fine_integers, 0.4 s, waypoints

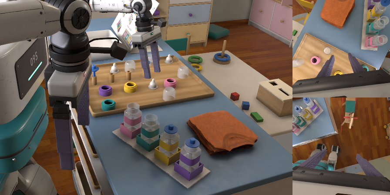R 301 -219 323, 0 0 -100, 0 -100 0, 128. L 436 436 153, 21 -12 -97, -50 -87 0, 58. Base. Camera 452 -757 760, -2 85 -52, 100 6 5
30130,-21877,32294,-31388,5,-5,12800,43618,43593,15260,29499,-7917,3668,5766,0,0,0

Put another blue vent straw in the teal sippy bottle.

30137,-21882,32290,-31400,5,-9,12800,40156,58334,14298,29712,-6988,4146,5766,-27,2,-1
